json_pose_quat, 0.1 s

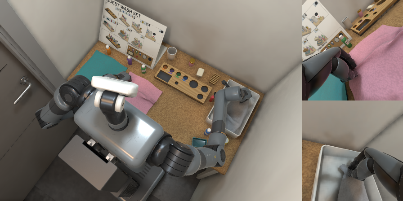R 659 -307 72, 0 -1 -100, 87 -49 1, 2, tips 15 35 124, 24 52 125, 6 55 126, -13 48 121. L 348 279 22, -1 0 -100, -100 2 1, 12, tips 17 -33 123, 25 -60 124, 6 -62 125, -13 -56 121. Base. Camera -70 -226 1408, 29 22 -93, 60 -80 0
{"right": {"position": [0.659, -0.307, 0.072], "rotation": [0.004, 0.864, 0.503, -0.001], "gripper": 0.002, "thumb": [0.015, 0.035, 0.124], "index": [0.024, 0.052, 0.125], "middle": [0.006, 0.055, 0.126], "ring": [-0.013, 0.048, 0.121]}, "left": {"position": [0.348, 0.279, 0.022], "rotation": [0.003, 0.701, -0.713, -0.004], "gripper": 0.012, "thumb": [0.017, -0.033, 0.123], "index": [0.025, -0.060, 0.124], "middle": [0.006, -0.062, 0.125], "ring": [-0.013, -0.056, 0.121]}, "base": [0.000, 0.000, 0.000]}

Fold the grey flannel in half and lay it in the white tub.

{"right": {"position": [0.653, -0.306, 0.090], "rotation": [0.022, 0.868, 0.495, 0.008], "gripper": 0.000, "thumb": [0.021, 0.073, 0.106], "index": [0.022, 0.029, 0.114], "middle": [0.006, 0.042, 0.120], "ring": [-0.013, 0.047, 0.121]}, "left": {"position": [0.347, 0.275, 0.043], "rotation": [0.002, 0.695, -0.719, -0.004], "gripper": 0.040, "thumb": [0.017, -0.017, 0.124], "index": [0.027, -0.076, 0.125], "middle": [0.006, -0.076, 0.124], "ring": [-0.015, -0.075, 0.122]}}
